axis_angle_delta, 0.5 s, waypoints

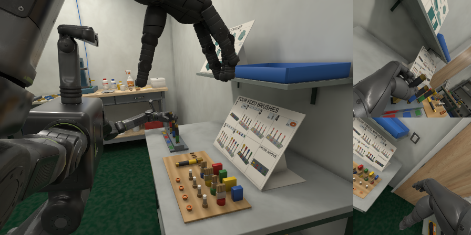R 324 -422 442, 0 0 -100, 100 -1 0, 96, tips 15 -12 123, 21 106 124, 4 106 125, -13 107 122, -28 104 102. L 445 425 127, 2 -100 -2, -100 -2 -8, 14, tips 15 -31 125, 20 -60 126, 4 -60 125, -13 -57 122, -27 -56 109. Base. Camera 255 -701 462, 19 94 -28, 97 -22 -7

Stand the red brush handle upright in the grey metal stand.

right position: 0.0 0.0 0.0; rotation: 0.50 0.87 -0.03 0.1
left position: 1.2 -1.1 -1.0; rotation: 0.71 0.71 -0.03 11.3; gripper: 0.0; thumb: -0.2 -2.5 -0.9; index: 0.0 1.5 -0.5; middle: 0.1 0.5 -0.2; ring: 0.1 0.5 -0.2; little: 0.0 0.0 0.0
base: 0.0 0.0 0.0
